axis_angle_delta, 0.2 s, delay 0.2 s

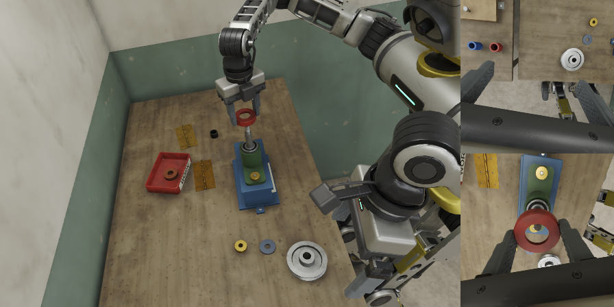R 432 -173 1047, 0 0 -100, -97 -25 0, 56. L 387 311 1167, 27 -7 -96, -26 -96 0, 110. Base. Camera 542 541 1648, -5 -70 -71, -97 21 -14

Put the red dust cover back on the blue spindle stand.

right position: -0.1 0.6 -0.7; rotation: 0.97 0.07 -0.21 0.3; gripper: 4.6
left position: 0.0 0.0 0.1
base: 0.0 0.0 0.0
